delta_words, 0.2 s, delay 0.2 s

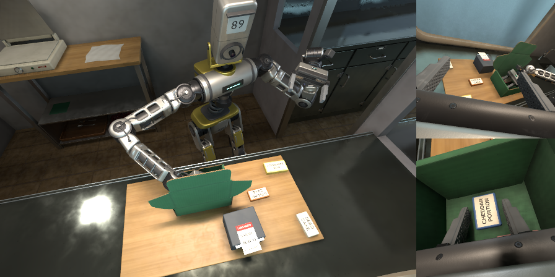R -1 790 359, 73 67 14, 19 0 -98, 52. L 343 470 580, -36 20 -91, -93 -21 32, 110. Base. Camera 1731, -3 78 63, 100 4 0

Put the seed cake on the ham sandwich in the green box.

R up 61 tipaway 0 L right 0 B500500500
